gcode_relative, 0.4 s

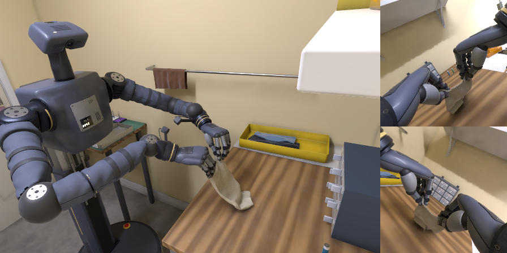R 632 -1 293, 42 28 -87, 86 19 48, 0, tips 15 38 125, 21 50 125, 3 47 125, -13 47 122, -28 49 110. L 641 77 295, 35 -36 -87, -80 38 -47, 0, tips 14 -42 124, 23 -52 126, 5 -51 126, -12 -47 122, -27 -49 109. Base. Camera 860 -591 768, -40 81 -44, 91 40 -8

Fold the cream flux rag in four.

T1 G91 G1 X-26.4 Y2.6 Z-7.8 A-0.7 B1.4 C-0.1 S0.6
T2 G91 G1 X-26.2 Y2.4 Z-8.5 A0.6 B1.5 C-0.4 S0.0
